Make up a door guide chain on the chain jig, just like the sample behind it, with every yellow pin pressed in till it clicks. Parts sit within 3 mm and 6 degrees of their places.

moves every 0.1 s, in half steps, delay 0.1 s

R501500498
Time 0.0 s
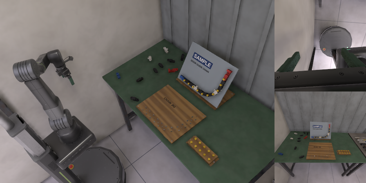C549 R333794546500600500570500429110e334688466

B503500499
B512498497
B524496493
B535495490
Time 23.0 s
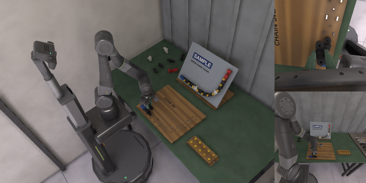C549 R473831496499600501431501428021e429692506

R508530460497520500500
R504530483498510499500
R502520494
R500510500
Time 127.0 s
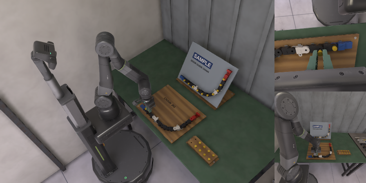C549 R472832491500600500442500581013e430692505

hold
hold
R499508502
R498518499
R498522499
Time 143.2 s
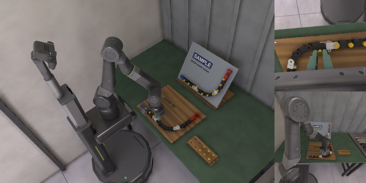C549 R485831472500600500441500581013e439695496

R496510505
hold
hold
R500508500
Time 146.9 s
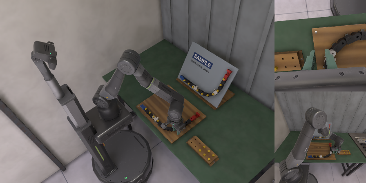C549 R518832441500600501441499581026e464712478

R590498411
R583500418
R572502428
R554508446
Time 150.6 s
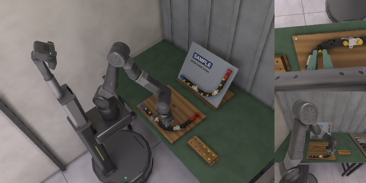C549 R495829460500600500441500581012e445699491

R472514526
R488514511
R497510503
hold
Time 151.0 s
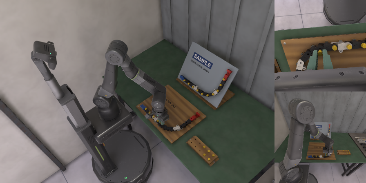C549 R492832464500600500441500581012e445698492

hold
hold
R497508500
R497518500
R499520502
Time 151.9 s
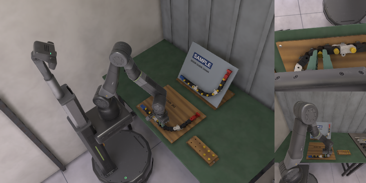C549 R492838464500600500441500581012e449701491

R499514502
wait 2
R497512500
R497514500
hold
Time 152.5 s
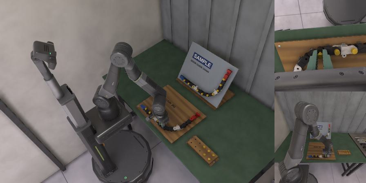C549 R492839464500600500441500581012e451701490

hold
R499518502
hold
hold
R499522502
hold
R497524500
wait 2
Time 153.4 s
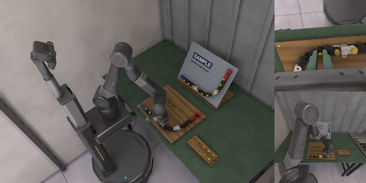C549 R492839464501600501441500581012e451701490

R499510502499502502510
R499500502499500502514
R497498500
R497498500
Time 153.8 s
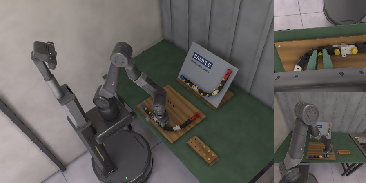C549 R492839464500600500441500581012e450701490

hold
hold
hold
R499488502
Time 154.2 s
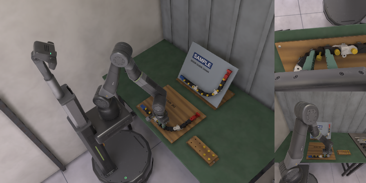C549 R492838464500600500441500581026e450701490

R499480502500502500481
hold
R499494502
hold
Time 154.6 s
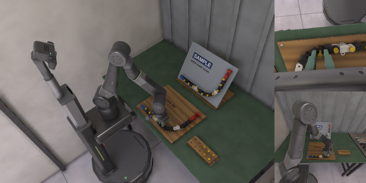C549 R492836464500600500442500581013e448700491

hold
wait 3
R497500500501500496500
R497500500504500493500
R496500499509498487500
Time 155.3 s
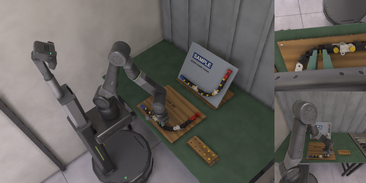C549 R492836464501600501442500581012e448700491

R496500499513500482500
R494500500515500479500
R494500500517500477500
R494500500518500476500
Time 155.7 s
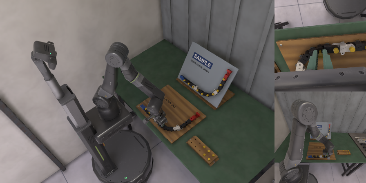C549 R491836463513599509442500581012e445699488

R496500499518500476500
R496502499515500479500
R497502500513500482500
R499502502509500487500
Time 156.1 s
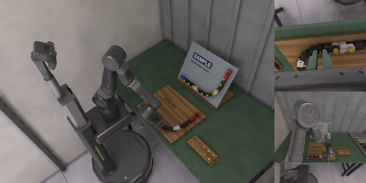C549 R490836463531592523442500581012e442699480

R500500500506500490500
hold
hold
R499500502
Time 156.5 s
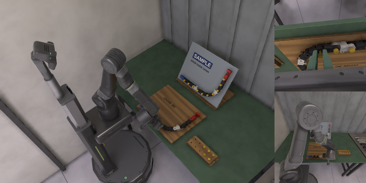C549 R490836463537589526442500581012e441699478

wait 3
R499502502
hold
R499502502
hold
hold
R499504502
R499506502
R499508502
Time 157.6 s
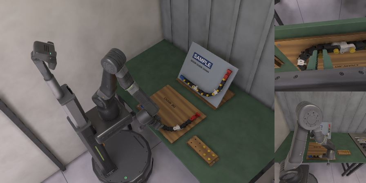C549 R490837463537589526442500581012e442699478

R499508502
hold
hold
R499504502
R499506502500500500513
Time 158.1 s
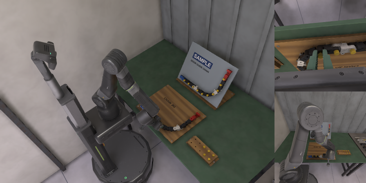C549 R490838463537589526442500581012e442700477

hold
hold
hold
hold
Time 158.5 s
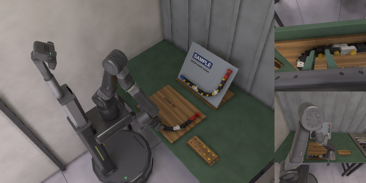C549 R490838463537589527442500581026e443700477

hold
R499500504495500506500
R499498504491500513500
R500496506486498520500
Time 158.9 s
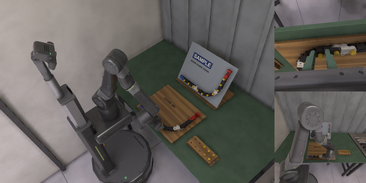C549 R490838463534591525442500581025e443700478

R503492503482500524500
R505492504478500529500
R505492504478500531500
R503496503479500527500
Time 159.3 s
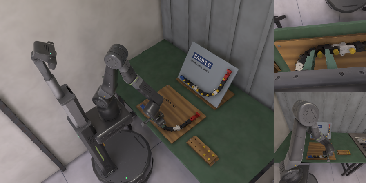C549 R491837464516598512441499581025e444699485

R502498501483500523500
R499498502487500515500
R499498502491502511500
hold
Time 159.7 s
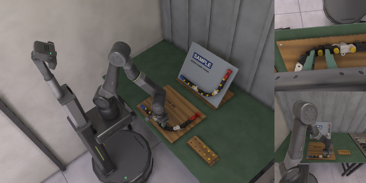C549 R492836464502600501441500581025e448700490

R499500502499500502500
hold
hold
R499498502500500500481
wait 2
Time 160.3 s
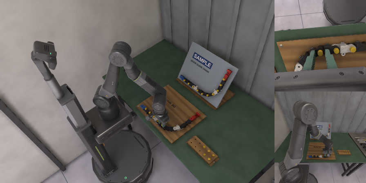C549 R492837464500600500442500581025e449700491

R497500503
hold
R496506502
R497512500
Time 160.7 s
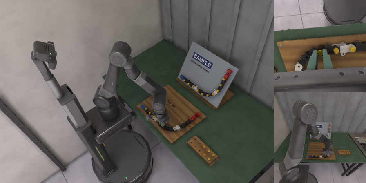C549 R492837464500600500442500581012e449700491

R497520500
R497524500
R497520500
hold
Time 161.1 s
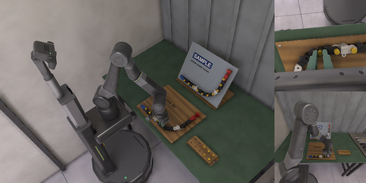C549 R492838464500600500442500581013e450701491

hold
hold
R497506500500500500510
R497500500500500500514
hold
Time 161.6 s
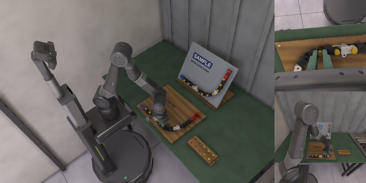C549 R492838464500600500442500581012e451701491

hold
R497500503
hold
hold
hold
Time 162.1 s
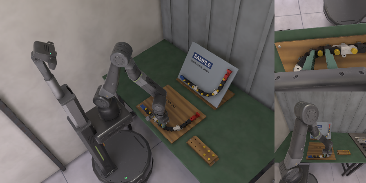C549 R492838464500600500442500581026e450701491

R499488502
R500476500
R508470494
R519472484
R542482470
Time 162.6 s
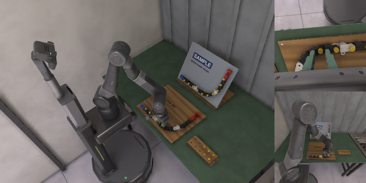C549 R493834463500600500442500581026e447700491

R563492454
R586498439
R599500427
R606500422
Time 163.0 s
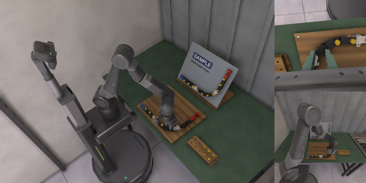C549 R505832454500600500442500581026e454704487

R606500422
R608498424
R606498422
R601498426
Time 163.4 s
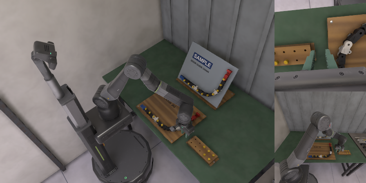C549 R529832437500600500442499581026e468716477

R590500432
R570508449
R548518465
R526528482
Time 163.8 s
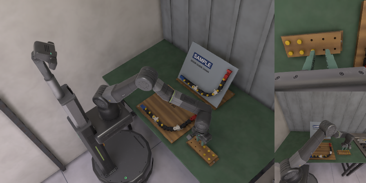C549 R549834423499600500442499581026e482734469

R509536492
R501532498
R497520500
R496508502
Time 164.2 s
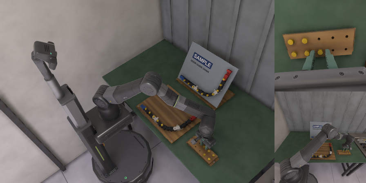C549 R552841421500600500442500581026e484738467

hold
hold
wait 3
R498496499
hold
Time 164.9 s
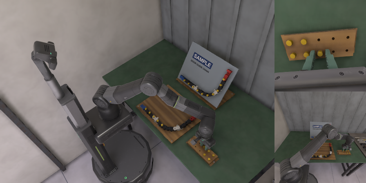C549 R552841421500600500442500581026e484738467

hold
hold
R499498502500500500481
hold
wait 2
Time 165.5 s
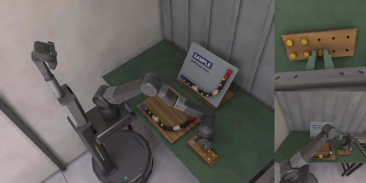C549 R552841421500600500442500581013e484738467

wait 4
R497488500
R496476502
R495458503
R488446508
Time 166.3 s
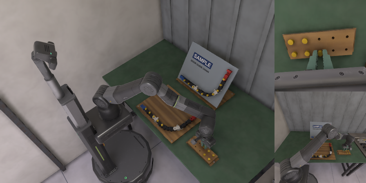C549 R552838421500600500442500581013e483736468

R473448519
R453464533
R433480551
R415492562
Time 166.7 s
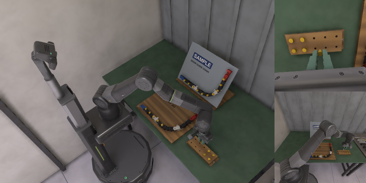C549 R545829426500600500442500581013e475724473

R402496571
R398498576
R397498577
R398498576
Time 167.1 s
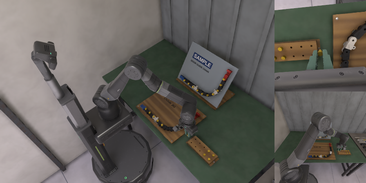C549 R527829439501600500442501581013e465713479

R405498571
R415500562
R436506548
R453512533
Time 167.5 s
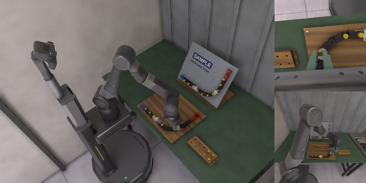C549 R507829453500600500442500581013e452703487

R476514519
R489514509
hold
hold
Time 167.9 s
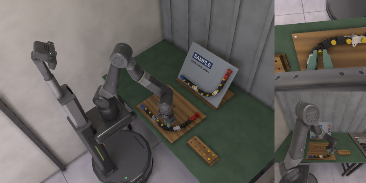C549 R501832458500600500442500581013e451702489

hold
R498506499
R500512500
R499512502
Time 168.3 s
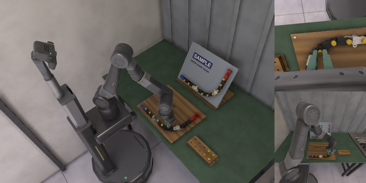C549 R501833458500600500442500581013e452702489

R499510502
R497512500
R497512500
R499514502
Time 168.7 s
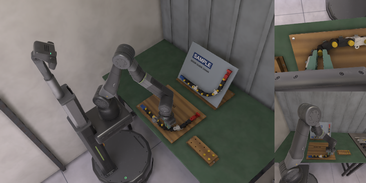C549 R501835458500600500442500581013e453703488

R499520502
R499520502
R499520502
R499518502
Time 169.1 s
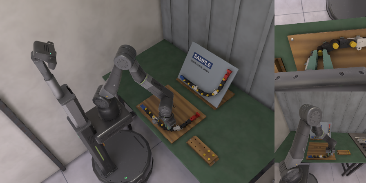C549 R501838458500600500442500581013e455704488

hold
hold
R497504500500500500510
R497498500500500500513
R497496500
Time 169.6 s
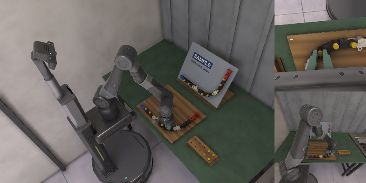C549 R501839458500600500442500581013e456705487

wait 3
R499498502
hold
hold
R499488502
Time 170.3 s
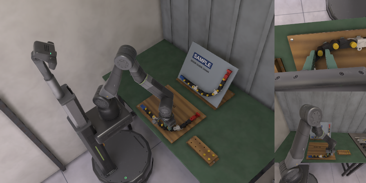C549 R501838458500600500441500581026e455704488

R500478500
R505470494
R513470485
R531482466
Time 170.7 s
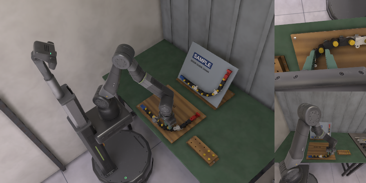C549 R502833457500600500442500581026e453703488

R550494448
R568500430
R580498416
R587500408
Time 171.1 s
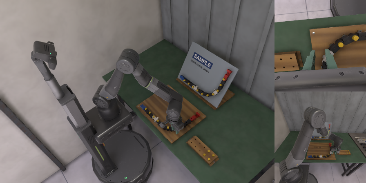C549 R514832445500600500442500581026e458707483

R589500408
R589498408
R587498408
R581500414
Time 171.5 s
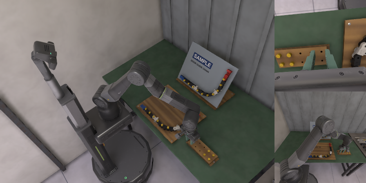C549 R534832425500600501441499581026e470720472

R572502422
R555508442
R538516459
R520528480
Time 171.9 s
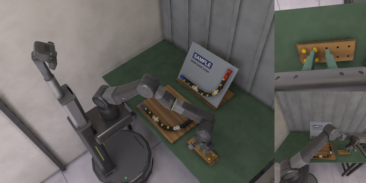C549 R549834409500600501442499581026e482738461

R507536492
R500530500
R499520502
R499508502
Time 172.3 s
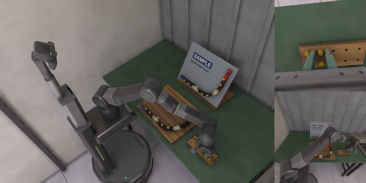C549 R550840408500600500442500581026e484742460

hold
hold
R497498500500500500481
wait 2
R499498502
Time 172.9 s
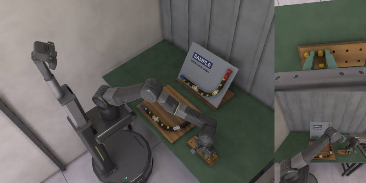C549 R550841408500600500442500581026e484742460

hold
hold
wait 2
R499486502
R497472503
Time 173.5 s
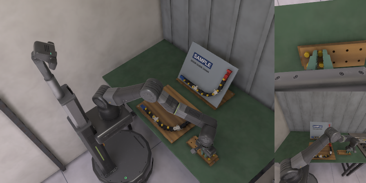C549 R550841408500600500442500581013e484742460

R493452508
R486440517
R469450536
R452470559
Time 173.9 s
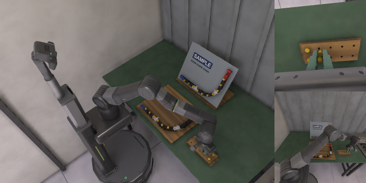C549 R549832410500600500442500581013e481737462

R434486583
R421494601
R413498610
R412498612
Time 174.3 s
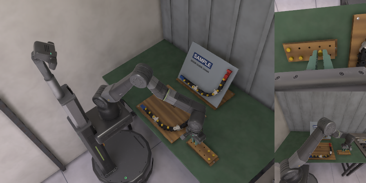C549 R534829429500600500442500581013e468717475

R415498606
R421500598
R437504580
R455508559
